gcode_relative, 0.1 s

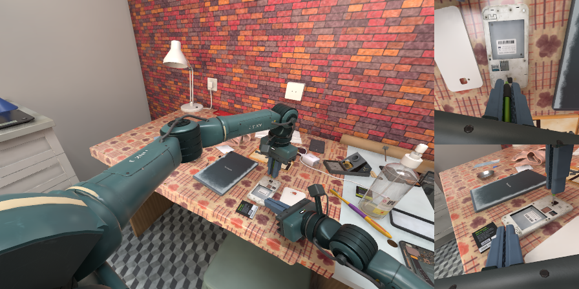R 486 133 46, 37 86 -34, 92 -40 0, 1. L 612 172 58, 1 -1 -100, 35 94 0, 11. Base. Head 35 30. Camera 102 51 456, 71 49 -51, 57 -82 0

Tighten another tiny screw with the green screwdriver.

T1 G91 G1 X5.8 Y12.7 Z-2.0 A0.0 B0.0 C0.0 S0.0
T2 G91 G1 X0.0 Y0.0 Z0.0 A0.0 B0.0 C0.0 S0.0
